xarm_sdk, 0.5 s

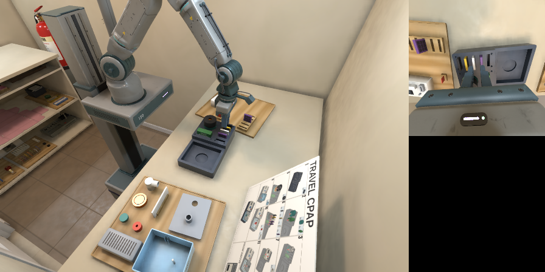R 550 17 133, -1 0 -100, 1 -100 0, 15. Base. Camera 749 -572 679, -32 63 -71, 90 43 -2
arm.set_servo_cartesian([550.1, 17.4, 133.0, -179.8, 0.4, 0.4])
arm.set_gripper_position(117)
base.move(0.0, 0.0, 0.0)

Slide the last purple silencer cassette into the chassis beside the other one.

arm.set_servo_cartesian([590.8, 148.0, 111.4, -179.9, 0.4, -5.6])
